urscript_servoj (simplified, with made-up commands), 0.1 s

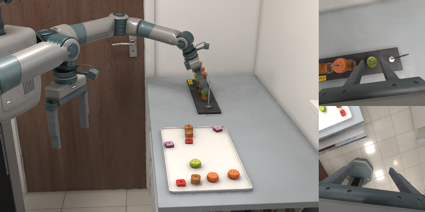R joints 107 44 -87 121 -72 96 -101, 487 -190 1075, 0 0 -100, 0 -100 0, 128. L joints 98 81 -106 82 -101 61 32, 596 737 905, 36 19 -91, 46 -89 0, 56. Torso joints 673. Base. Camera 1161 -1058 1644, -37 83 -41, 91 41 0
right: servoj([1.8689, 0.7655, -1.5119, 2.1142, -1.2492, 1.6833, -1.7677])
right: rq_move(0)
left: servoj([1.7033, 1.4210, -1.8505, 1.4398, -1.7571, 1.0607, 0.5620])
left: rq_move(144)
set_torso([0.673])
set_base([0.000, 0.000, 0.0000])

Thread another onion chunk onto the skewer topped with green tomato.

left: servoj([1.7645, 1.4688, -1.8019, 1.6252, -1.8181, 1.1987, 0.6884])
set_base([0.000, 0.000, 0.0002])
